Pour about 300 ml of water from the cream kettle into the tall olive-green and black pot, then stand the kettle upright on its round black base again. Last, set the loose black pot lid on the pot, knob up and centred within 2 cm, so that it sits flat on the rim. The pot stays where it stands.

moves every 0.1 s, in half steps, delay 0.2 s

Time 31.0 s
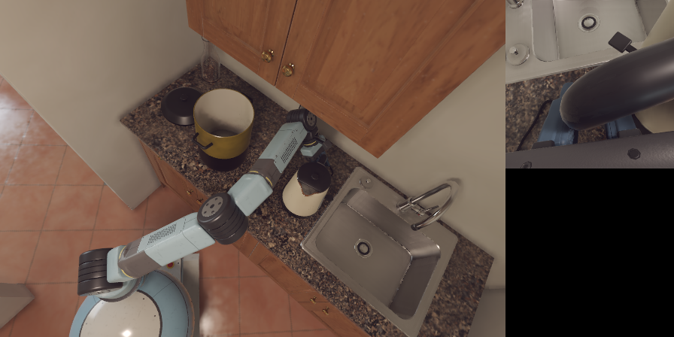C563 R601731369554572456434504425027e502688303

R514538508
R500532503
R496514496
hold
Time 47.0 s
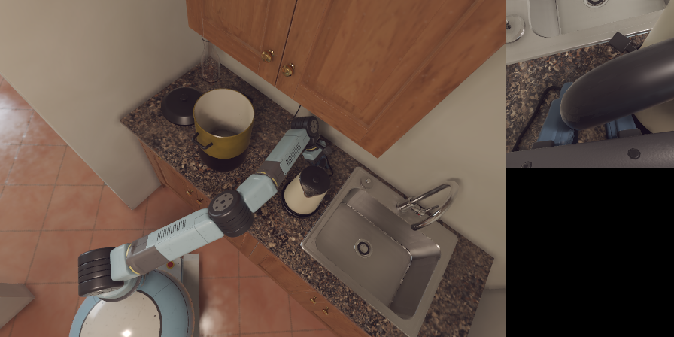C563 R607751375552575458434504425027e508704312

hold
hold
hold
hold
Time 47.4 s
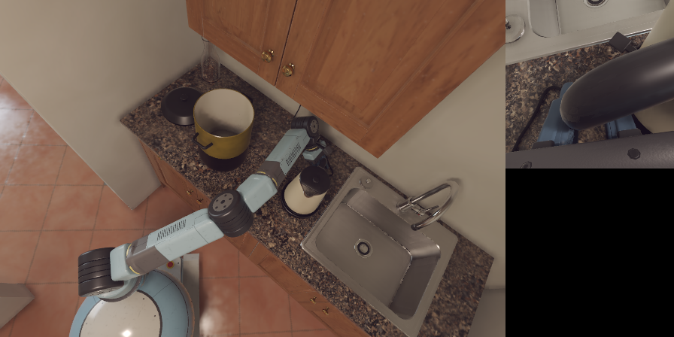C563 R607751375552575458434504425027e508704312

hold
hold
hold
hold
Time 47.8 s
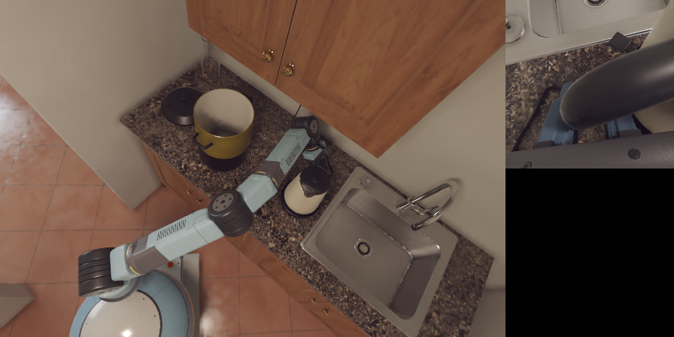C563 R607751375552575458434504425027e508704312

hold
hold
hold
hold
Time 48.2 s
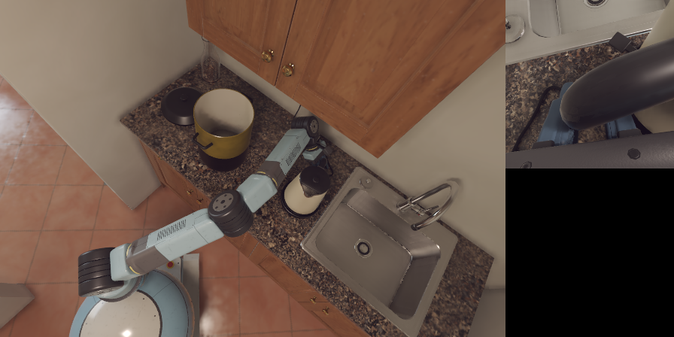C563 R607751375552575458434504425027e508704312

hold
hold
hold
hold
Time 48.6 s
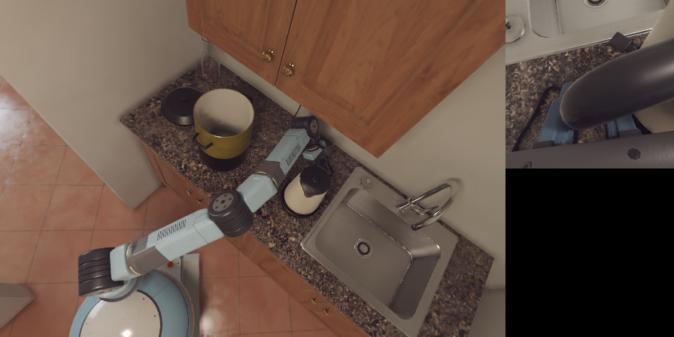C563 R607751375552575458434504425027e508704312

hold
hold
hold
hold
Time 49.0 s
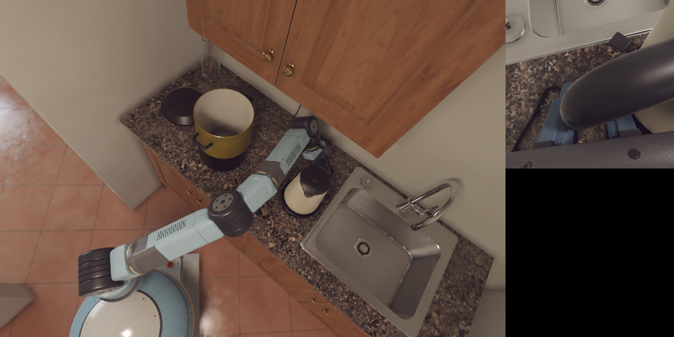C563 R607751375552575458434504425027e508704312

hold
hold
hold
hold
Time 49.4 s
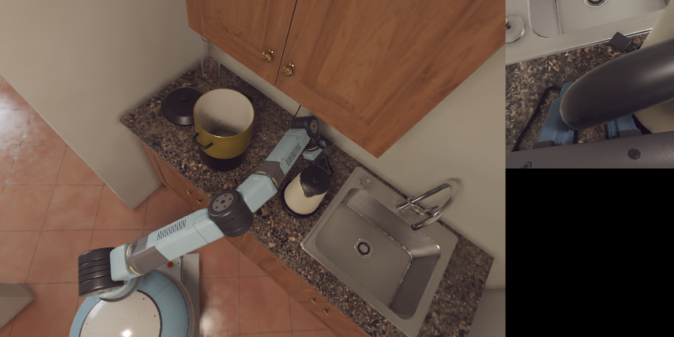C563 R607751375552575458434504425027e508704312

hold
hold
hold
R497498497500500500531
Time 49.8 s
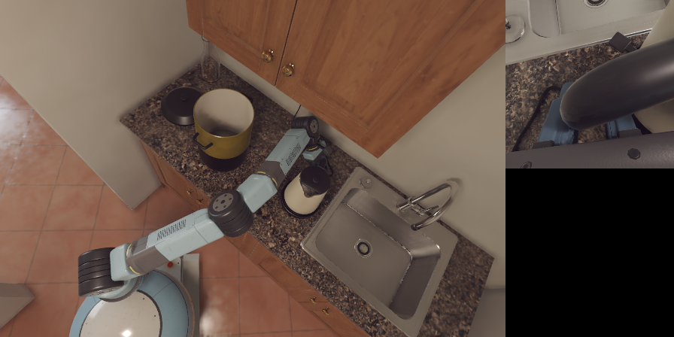C563 R607751375552575458434504425027e508704312

hold
R498498496
hold
hold
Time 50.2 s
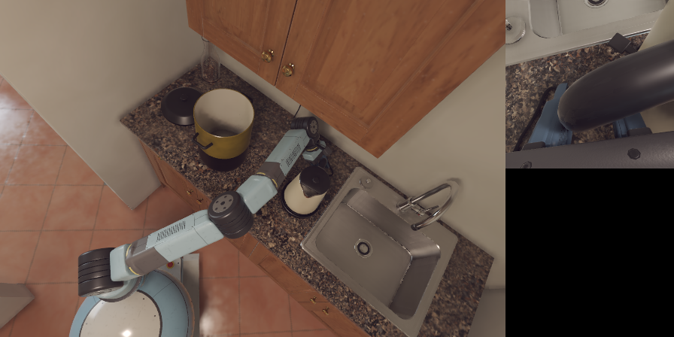C563 R606750375553575459434505425047e508703311

hold
hold
hold
R497494500
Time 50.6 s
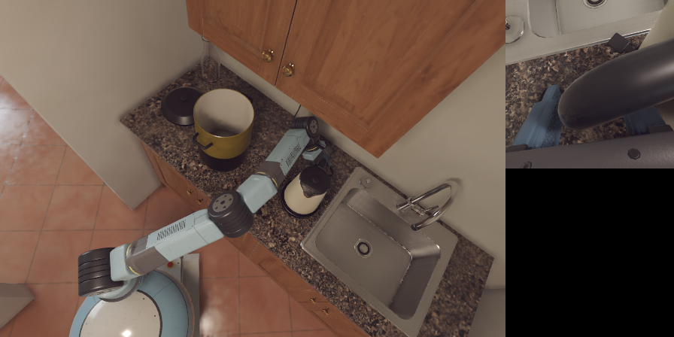C563 R606750375552575458434504425058e508704311

R486480509
R475464518
R470452524
R468448525500498500500
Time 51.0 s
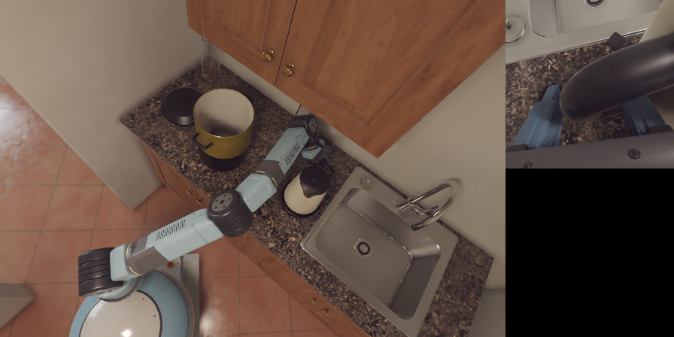C563 R604747377552575458434504425058e507702312

R470446524496492496500
R475448515491484492500
R480448509490474488500e478444471
R485450505488468486500
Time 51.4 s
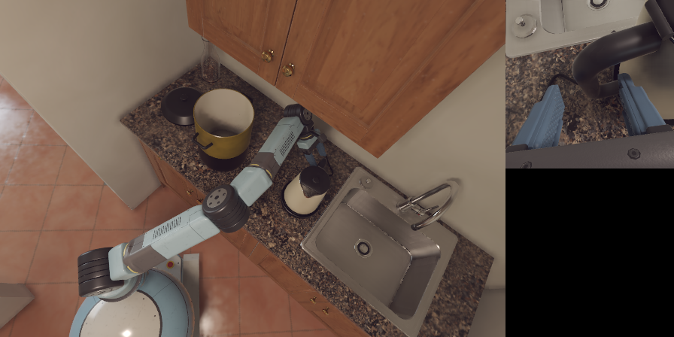C563 R598737382555572459438504422058e504698313

R483448503490468485500
R482450499490468485500
R472448495492466485500
R461448489495464487500
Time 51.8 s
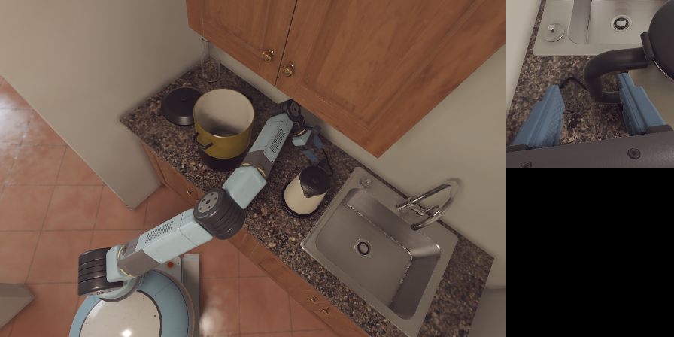C563 R594727383571563468457502410058e500686306

R448448476495462490500
R438448469497462494500e445422404
R427448458499464499500e432420397
R421450453500464500500e424426393
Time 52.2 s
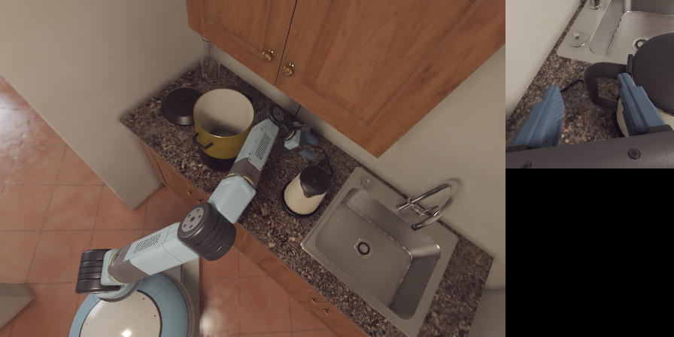C563 R583715379583554489487500401058e489667285

R419454452501466501500e420434398
R419458457500466503500
R417458466500466503500
R414456474500466503500e396446435
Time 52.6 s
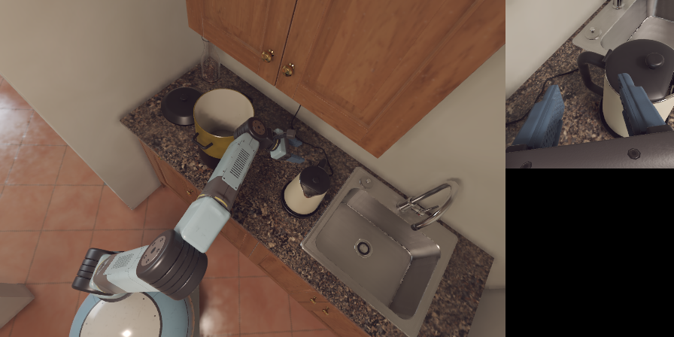C563 R565705369583554511513500401058e472653263

R406454489499466504500e394448450
R398454506499464504500
R400458522500464503500
R399458537500464503500
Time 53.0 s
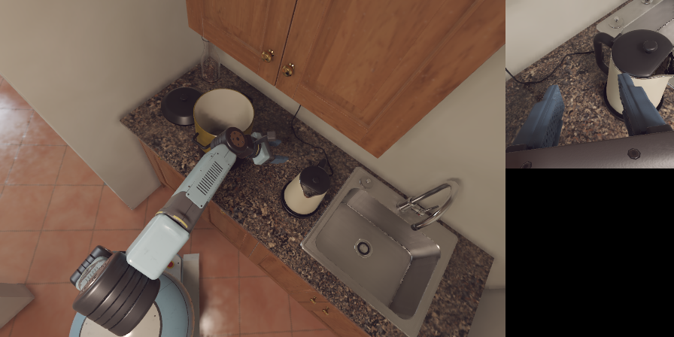C563 R545696367577556532538500408058e452643250

R403462551500466503500
R407464558500468503500
R407464564499470501500e532516492
R407464564499470501500e535516500
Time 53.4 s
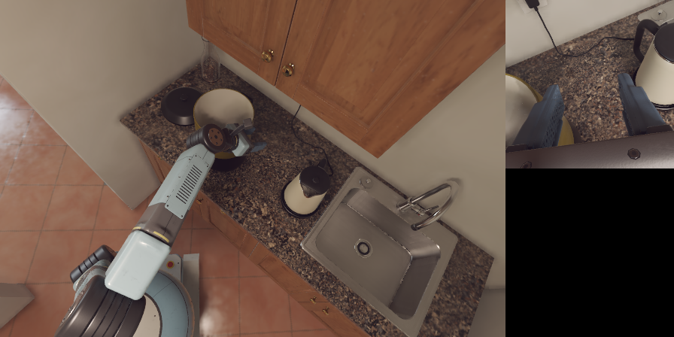C563 R526690376567557548558500418058e450644244

R409466565500470503500
R409468565500470503500
R413470561499472501500
R418472555499474501500
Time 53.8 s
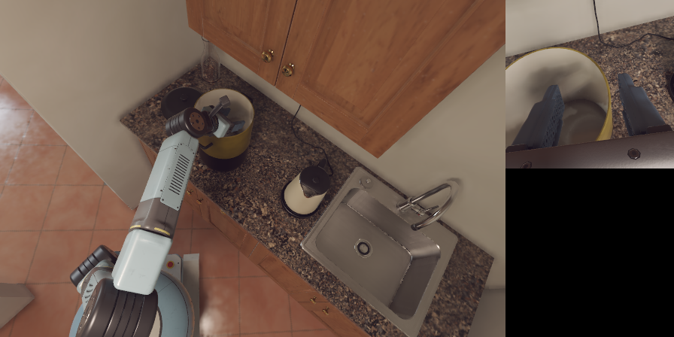C563 R504682392553558562576500435058e457647245

R435476543499478501500
R454482531499484501500
R474488516500490500500
hold
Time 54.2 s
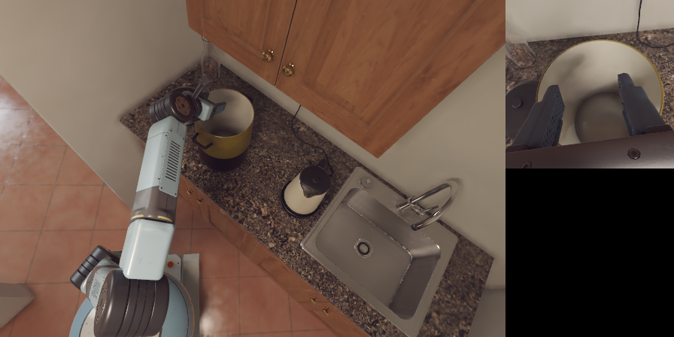C563 R489677401542559569586500448058e462648250

R500498500
R500498500
hold
hold
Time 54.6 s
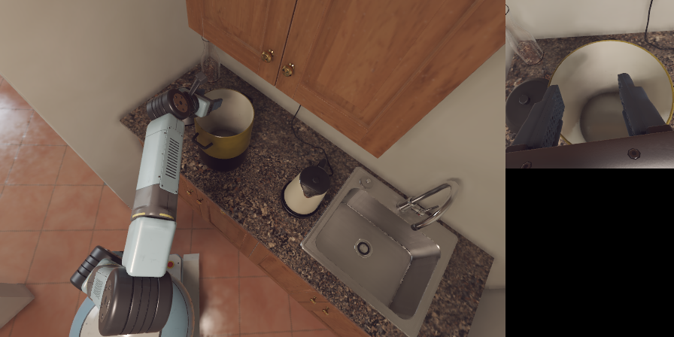C563 R488677402541559570586500450058e462649250

hold
R501498501
hold
hold
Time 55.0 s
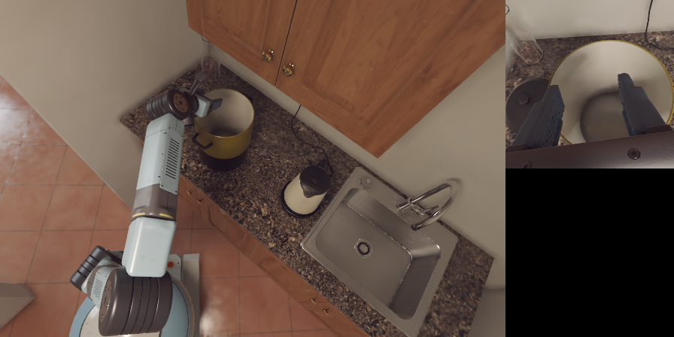C563 R488677402541559570586500450058e462649250

hold
hold
hold
hold
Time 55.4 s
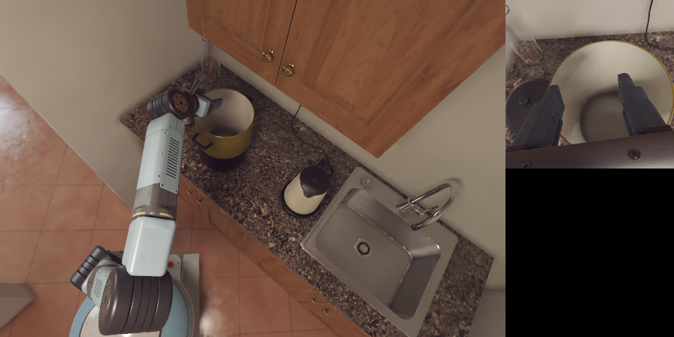C563 R488677402541559570586500450058e462649251

hold
hold
hold
hold
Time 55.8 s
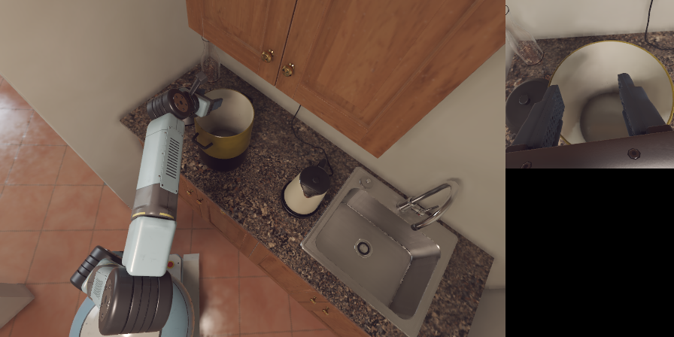C563 R488677402541559570586500450058e462649251

hold
hold
hold
hold
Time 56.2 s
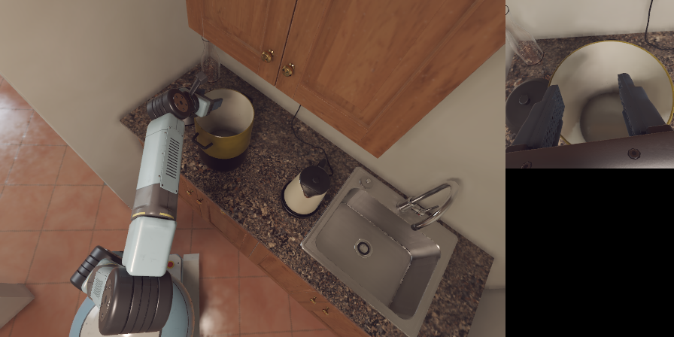C563 R488677402541559570586500450058e462649251

hold
hold
hold
hold
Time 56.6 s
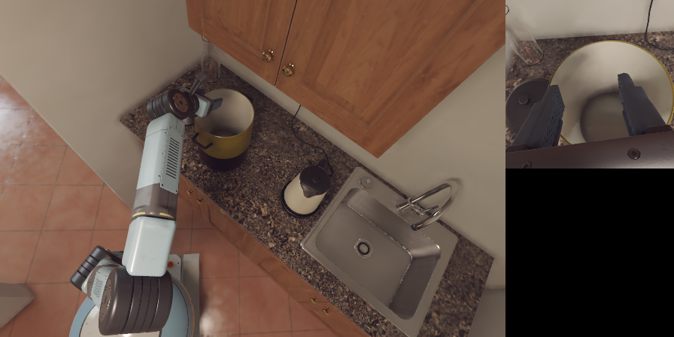C563 R488677402541559570586500450058e462649251

hold
hold
hold
hold
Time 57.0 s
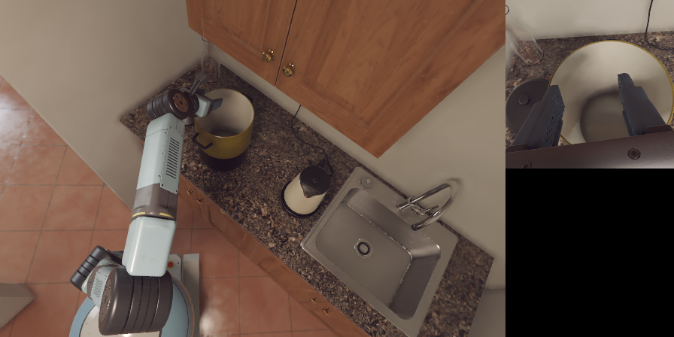C563 R488677402541559570586500450058e462649251

hold
hold
hold
hold
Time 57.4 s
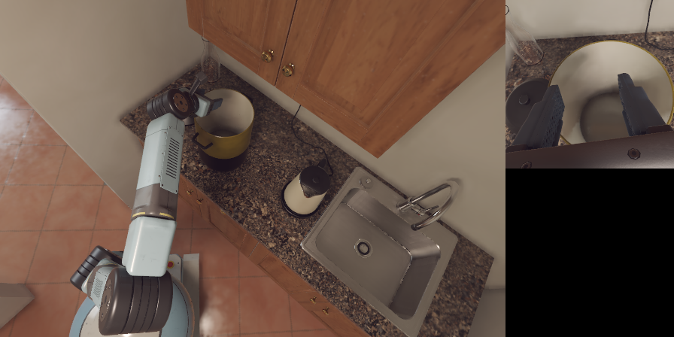C563 R488677402541559570586500450058e462649251

hold
hold
hold
hold
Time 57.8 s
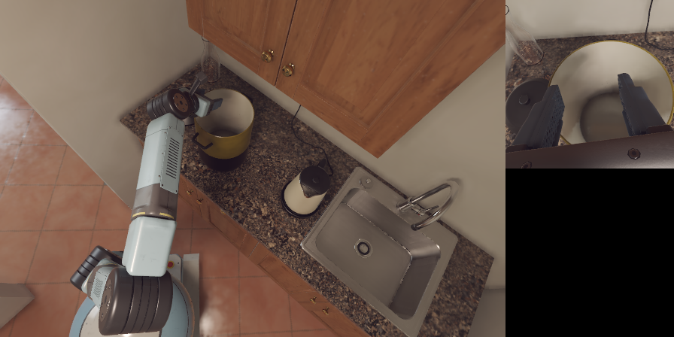C563 R488677402541559570586500450058e462649251

hold
hold
hold
hold
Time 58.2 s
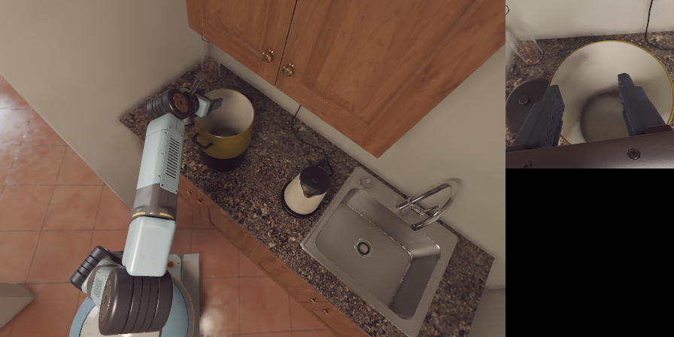C563 R488677402541559570586500450058e462649251

hold
hold
hold
hold
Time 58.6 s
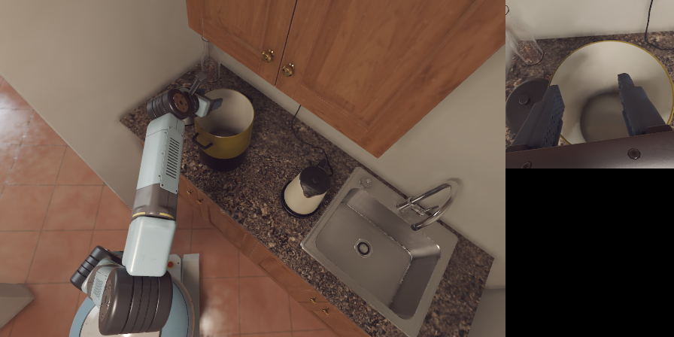C563 R488677402541559570586500450058e462649251

hold
hold
hold
hold
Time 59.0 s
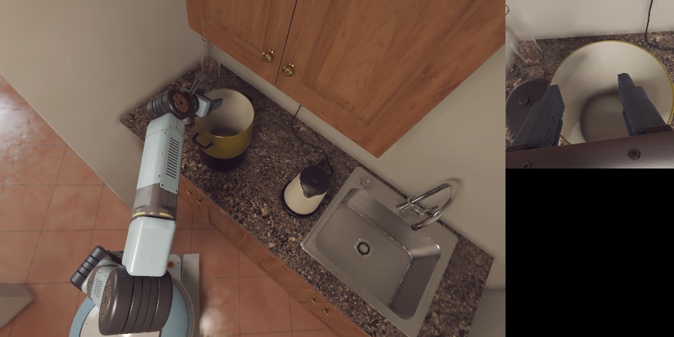C563 R488677402541559570586500450058e462649251

hold
hold
hold
hold
